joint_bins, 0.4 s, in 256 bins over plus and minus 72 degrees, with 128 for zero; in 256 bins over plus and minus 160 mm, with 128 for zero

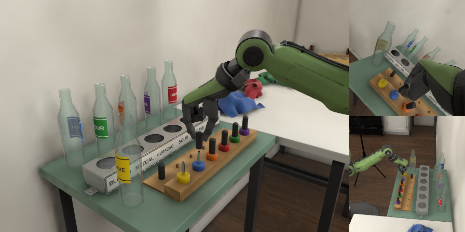R joints -4 8 117 -77 13, 456 -203 938, 0 0 -100, 99 -17 0, 4, tips 16 32 124, 16 57 125, 6 45 62, -11 43 55. Torso joints 844. Base. Camera 330 396 1237, 27 -88 -38, -96 -29 -1

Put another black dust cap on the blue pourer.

128 128 128 128 128 0 128 128 128 128 128 128 128 128 128 128 128 128 128 128 128 128
